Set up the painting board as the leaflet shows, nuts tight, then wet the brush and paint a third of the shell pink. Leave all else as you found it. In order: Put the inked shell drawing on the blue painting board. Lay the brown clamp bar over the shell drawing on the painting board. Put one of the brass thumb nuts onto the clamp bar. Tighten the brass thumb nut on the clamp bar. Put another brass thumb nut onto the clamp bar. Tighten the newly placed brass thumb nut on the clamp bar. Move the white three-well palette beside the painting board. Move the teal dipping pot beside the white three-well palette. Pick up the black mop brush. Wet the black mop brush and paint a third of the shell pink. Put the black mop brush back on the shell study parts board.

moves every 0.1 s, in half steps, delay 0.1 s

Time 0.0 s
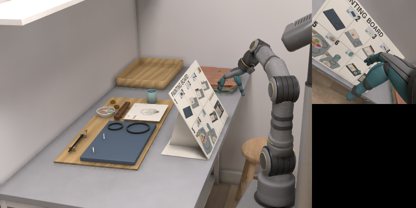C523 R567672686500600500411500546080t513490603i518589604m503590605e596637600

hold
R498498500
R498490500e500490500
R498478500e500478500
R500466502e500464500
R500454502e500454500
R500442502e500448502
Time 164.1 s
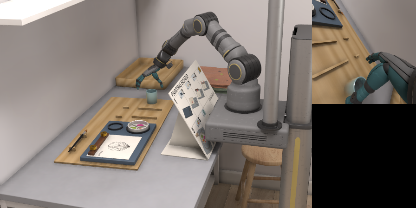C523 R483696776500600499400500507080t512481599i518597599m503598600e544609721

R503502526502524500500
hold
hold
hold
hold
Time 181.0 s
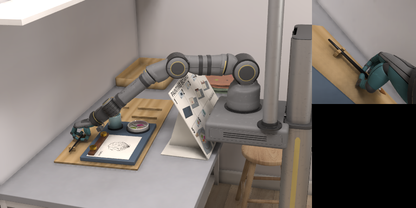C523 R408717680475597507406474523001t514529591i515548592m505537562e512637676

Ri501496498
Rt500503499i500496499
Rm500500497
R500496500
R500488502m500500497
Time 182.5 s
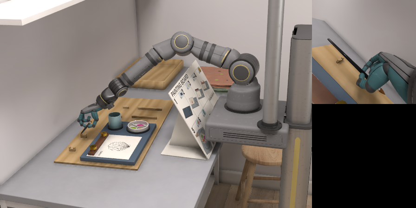C523 R419701679482596481402484510000t515529591i516546592m505537555e521622700

R568414516445468492500
R574420530434474490500e582626613
R577428541428482486500e583638587
R574440550423490483500e578636561
R573450554425496481500e569614540
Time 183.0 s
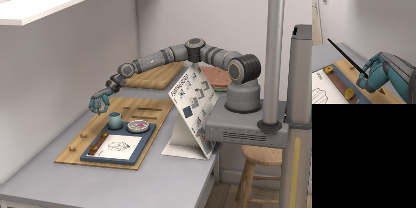C523 R434684681496580441401491495000t515529591i516546592m505537555e539644729

R500496500500500500500
R498496500498500500500
hold
hold
hold
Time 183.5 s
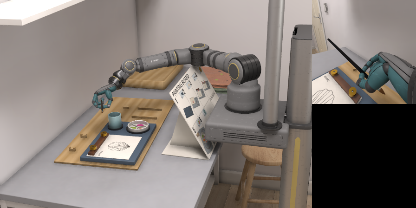C523 R434683681496579439401491495000t515529591i516546592m505537555e539644729

R498498500
R498492500
R500484500
R500482500500500500500
R500486500
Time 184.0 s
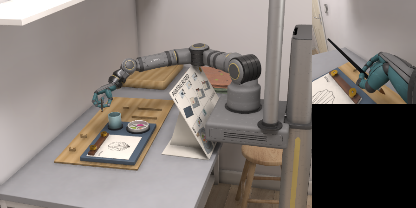C523 R435681681496579438401491495000t515529591i516546592m505537555e539644729

hold
hold
R500498502
hold
R495496505502502502500
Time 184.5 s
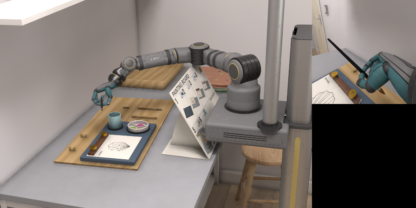C523 R434680681496579438401491495000t515529591i516546592m505537555e539643729

R483488512511510505500
R464474522521518510500
R453456530530524517500
R451446530528524519500
R464454522522518518500e494434481
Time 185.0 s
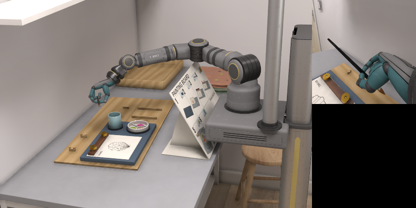C523 R430677684488583446401487501000t515529591i516546592m505537555e538637728

R480470514
hold
R496496502502502502500
hold
R500500500
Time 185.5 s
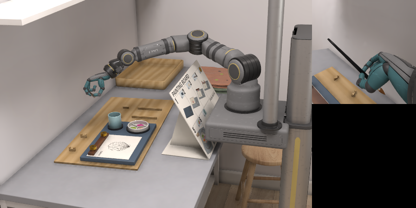C523 R425671687478587456402479507000t515529591i516546592m505537555e537629726

hold
R498502502500502500500
R490508503498508504500
R476518505497516510500
R464524506496522519500
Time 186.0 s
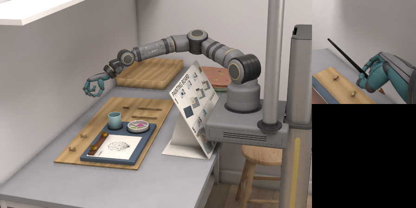C523 R424672688476587456403478510000t515529591i516546592m505537555e536628725

R459520509493522525500
R463510508488514532500
R475494507482504532500e478450450
R490482503479494529500e484452452
R502476500480488520500e489458459
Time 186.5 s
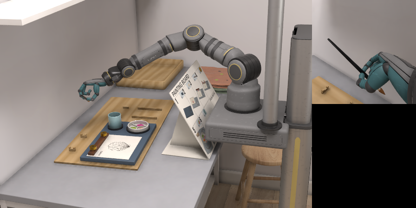C523 R416675689457577454410463522000t515529591i516546592m505537555e532619716

R508478497485488512500e493470471
R508486497491490505500e496482482
hold
R502498502
hold
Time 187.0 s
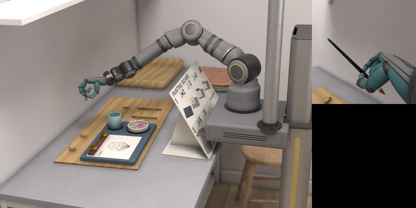C523 R417672688455570445411458519000t515529591i516546592m505537555e531615712

hold
hold
R508500501496498496500
R518502502491494493500
R536506502486488486500
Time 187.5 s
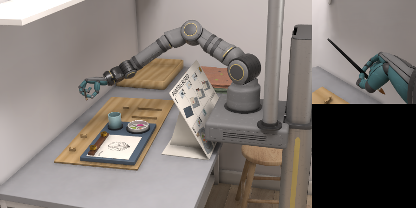C523 R417671688455570444411458519000t515529591i516546592m505537555e531615712

R553508504479482478500
R565512502474478471500
R571514504472474467500
R575516503470474467500
R575514503470472467500
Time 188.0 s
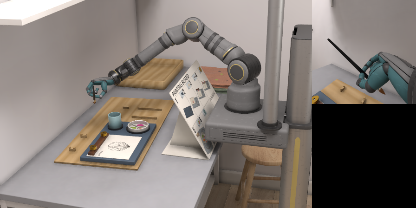C523 R429673688474566429404476512000t515529591i516546592m505537555e533611711

R573514503470474467500
R569514504472474469500
R557512503477478475500
R542508501482484482500
R524504501489490489500
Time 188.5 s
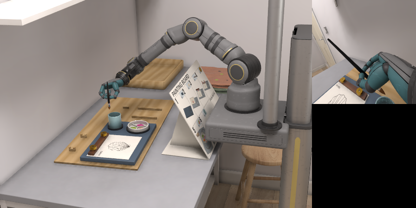C523 R442676688498555416400495500000t515529591i516546592m505537555e533612713

R512502501
hold
hold
hold
R500506500502500500500
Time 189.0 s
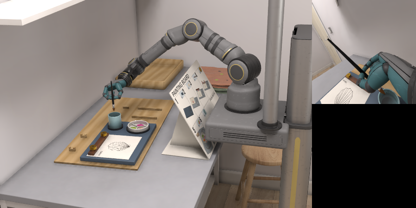C523 R445676688504550414400500496000t515529591i516546592m505537555e533613713

R502514500506500499500
R502528504508502499500
R501540508508502501500
R499552512
R500558516t500504498m500501499
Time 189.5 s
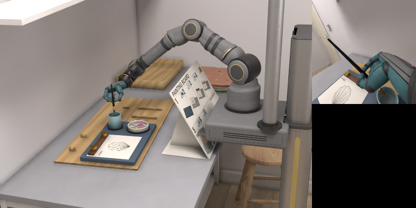C523 R446681689503553416400500496000t515529591i516546592m505537555e532615714

R500556516
R500548516
R499536512
R499522506
R498508502
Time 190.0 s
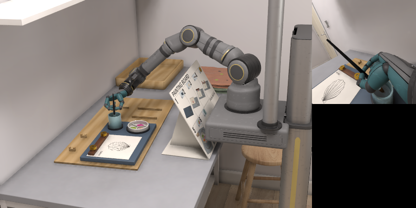C523 R445691692503554416400500496000t514529590i516546592m505538554e530621716

R500494498
R501476494
R503460490
R504442485
R510434483502500500500
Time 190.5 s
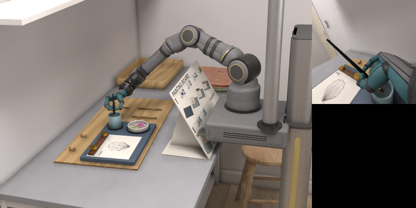C523 R445689691503554416400500497000t514529590i516546592m505538554e531620715

R526438483504500500500
R546452484506500499500
R569478488508498501500
R585502488510498501500
R588526492
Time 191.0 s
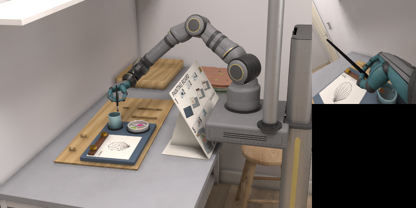C523 R453678687502557418400500497000t514529590i516546592m505538554e539605713

R584544494506500499500
R574554495
R566556496
R552548498
R538536498
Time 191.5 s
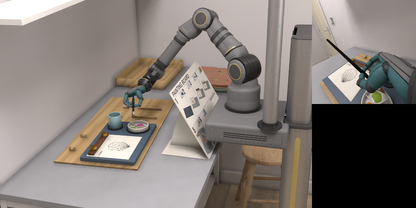C523 R469687686502560420400500497000t514529590i516546592m505538554e545603716

R522520499
hold
hold
hold
hold
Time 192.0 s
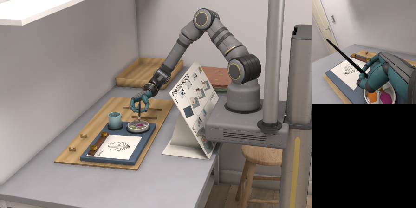C523 R472691686503560420400500497000t514529590i516546592m505538554e545604717

R502508500498498500500
R502514500496498500500
R502524500494498499500
R502526500
R502524500
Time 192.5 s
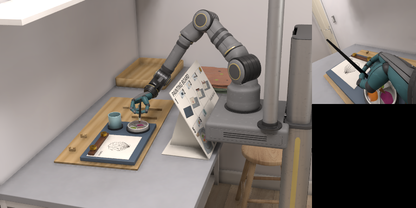C523 R473693686504558419400500496000t514529590i516546592m505538554e544607719

R500518500
R494510501
R490504499
R494502497
R503500494
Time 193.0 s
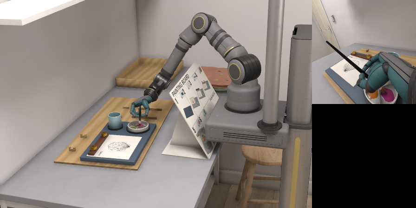C523 R472696685504558418400500496000t514529590i516546592m505538554e543609720

R512500497
R518498502
R513498509
R503498512
R491500509
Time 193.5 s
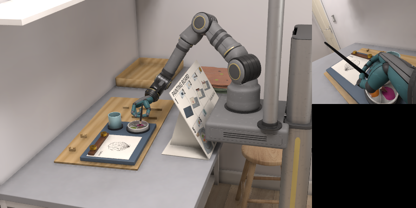C523 R474696685504558418400500496000t514529590i516546592m505538554e544608720

R484500504
R485500496
R491500491
R503500490
R511500493
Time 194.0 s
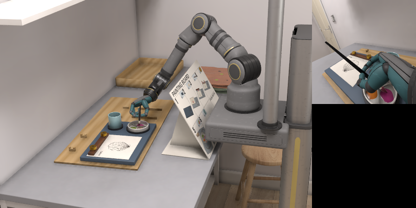C523 R472696685504558418400500496000t514529590i516546592m505538554e543609720

R516498502
R513498509
R503498512
R493498511
R491492505
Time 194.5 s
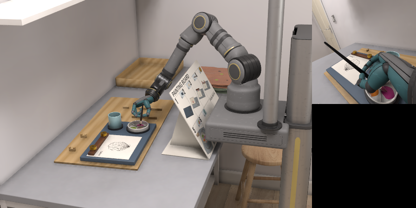C523 R474696686504558418400500496000t514529590i516546592m505538554e544608720

R492482501
R493466493
R490456481
R477456460
R461464440
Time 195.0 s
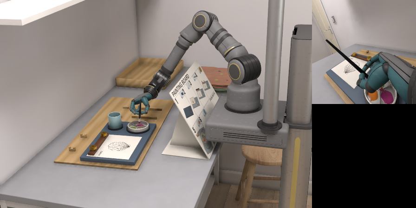C523 R472692685504558418400500496000t514529590i516546592m505538554e544606718

R442478416
R430488402
R425496392498500500500
R423502392
R428508398
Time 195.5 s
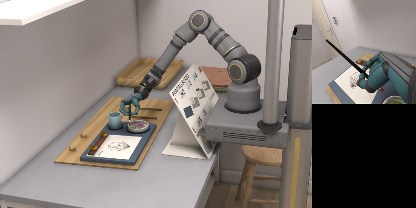C523 R462688670504558418400500495000t514529590i516546592m505538554e539606713

R435516407e448536466
R444524420e452538469
R454528435e457540473
R466526452
R476520469
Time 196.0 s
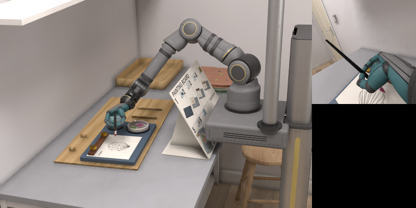C523 R448692650504557418400501495000t514529590i516546592m505538554e527614706

R486512482
hold
hold
hold
hold
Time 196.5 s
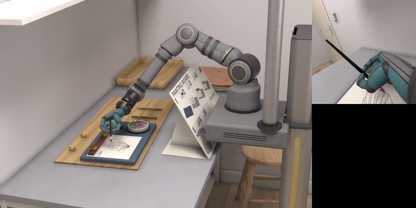C523 R446694647504557418400500495000t514529590i516546592m505538554e525617705

R502504500
R504508496
R503514494
R503518492
R505518493
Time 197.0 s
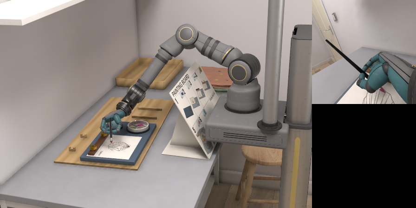C523 R446695646504557418400500496000t514529590i516546592m505538554e525618705

R509514495
R516508496
R522504495
R528502495
R530500494
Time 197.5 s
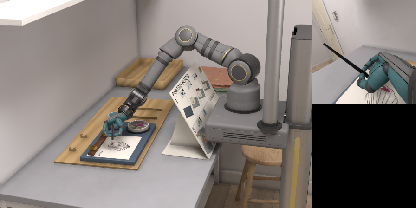C523 R448698645504557418400500496000t514529590i516546592m505538554e525619707

R532498494
R532500494
R530500494
R529500493
R530498494
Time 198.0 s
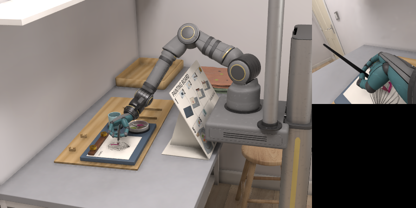C523 R454698643504557418400500496000t514529590i516546592m505538554e528617710

R529498493
R527498493
R523500493
R513500492
R501500494
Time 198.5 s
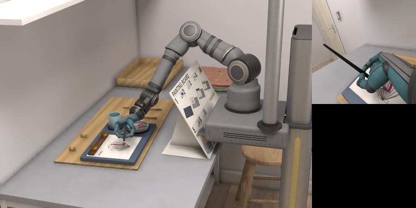C523 R460698642504557418400500496000t514529590i516546592m505538554e530616711

R490500497
R480498500
R474498505
R473498507
R473500507
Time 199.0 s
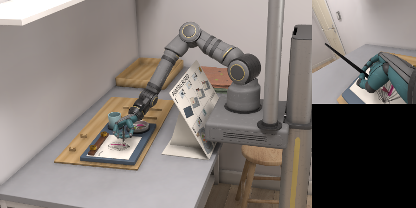C523 R457698641504557418400500495000t514529590i516546592m505538554e528617710

R471500509
R471500509
R471498507t502503499
R471498509
R471498507
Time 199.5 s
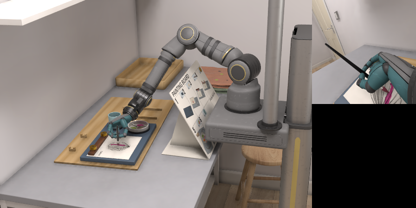C523 R451698643504557418400500495000t515529590i516546592m505538554e526619708

R471498509
R473496507
R479486509
R487472510
R505456524
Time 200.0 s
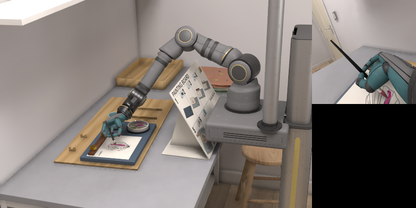C523 R446697644504557418400500495001t516529590i516546592m505538554e524619705

R523446542
R544450567
R561460589
R571476606500500500500t499504499
R578488618
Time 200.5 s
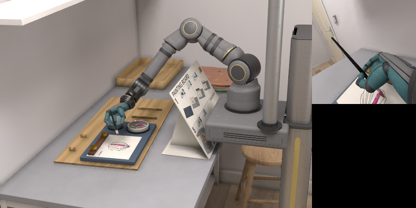C523 R452688655503557418400500496001t516529590i516546592m505538554e533609709

R583496621
R583500623
R578506614
R571512602
R551520573
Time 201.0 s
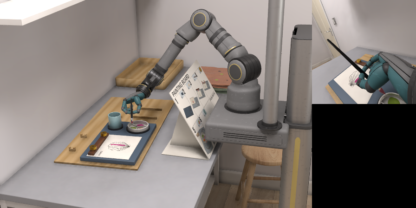C523 R468688678503558418400500496000t515529591i516546592m505538554e544604716

R531522545
R513518521
R505512507
R500504502
hold
